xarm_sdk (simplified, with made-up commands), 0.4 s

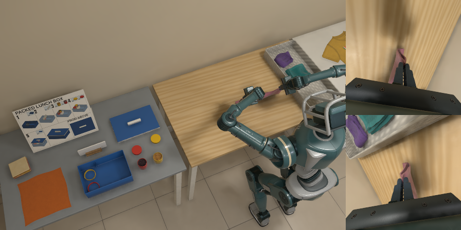R 482 -118 930, 48 -3 -88, -88 5 -48, 4. L 501 139 930, 47 -3 -88, 88 -6 47, 4. Base. Camera -409 993 2601, 49 -19 -85, -38 -93 -1
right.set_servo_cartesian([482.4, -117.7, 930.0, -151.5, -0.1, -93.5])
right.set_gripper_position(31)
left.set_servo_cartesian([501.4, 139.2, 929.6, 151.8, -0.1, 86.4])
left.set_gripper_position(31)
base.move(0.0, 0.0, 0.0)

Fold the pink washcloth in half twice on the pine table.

right.set_servo_cartesian([405.8, -113.5, 868.9, -151.8, -0.2, -93.6])
right.set_gripper_position(3)
left.set_servo_cartesian([424.3, 143.9, 869.3, 152.2, -0.2, 86.5])
left.set_gripper_position(2)
base.move(0.1, -0.1, 0.0)
